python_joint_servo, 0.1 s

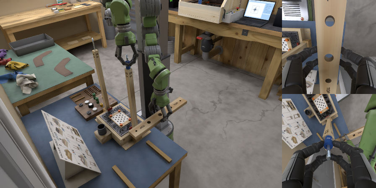R joints -62 56 38 25 54 -141 -35, 379 360 1225, 8 13 -99, -88 47 -1, 16, tips 19 -17 146, 18 15 146, -18 6 142, -18 -5 142. L joints 53 -18 66 58 49 -133 -94, 324 517 953, 0 0 -100, 0 100 0, 47, tips 18 31 146, 18 -32 146, -18 -32 146, -18 32 146. Torso joints 823. Base. Camera 865 1052 1663, -50 -63 -60, -75 66 -6
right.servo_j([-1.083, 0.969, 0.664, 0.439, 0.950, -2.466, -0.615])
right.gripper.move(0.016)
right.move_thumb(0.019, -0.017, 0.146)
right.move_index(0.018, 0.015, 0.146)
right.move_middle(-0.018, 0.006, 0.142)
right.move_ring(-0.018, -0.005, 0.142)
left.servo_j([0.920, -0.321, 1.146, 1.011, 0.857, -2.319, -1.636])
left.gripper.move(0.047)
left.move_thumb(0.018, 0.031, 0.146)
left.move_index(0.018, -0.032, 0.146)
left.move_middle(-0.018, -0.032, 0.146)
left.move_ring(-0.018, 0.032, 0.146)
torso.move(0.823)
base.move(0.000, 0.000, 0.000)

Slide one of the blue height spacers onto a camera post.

right.servo_j([-1.083, 0.965, 0.663, 0.442, 0.948, -2.463, -0.617])
right.gripper.move(0.001)
right.move_thumb(0.019, -0.004, 0.141)
right.move_index(0.018, -0.002, 0.139)
right.move_middle(-0.018, -0.002, 0.139)
right.move_ring(-0.018, 0.003, 0.138)
left.servo_j([0.919, -0.320, 1.147, 1.010, 0.858, -2.321, -1.635])
left.gripper.move(0.032)
left.move_thumb(0.017, 0.006, 0.138)
left.move_index(0.021, 0.006, 0.131)
left.move_middle(-0.015, 0.004, 0.132)
left.move_ring(-0.015, -0.004, 0.132)
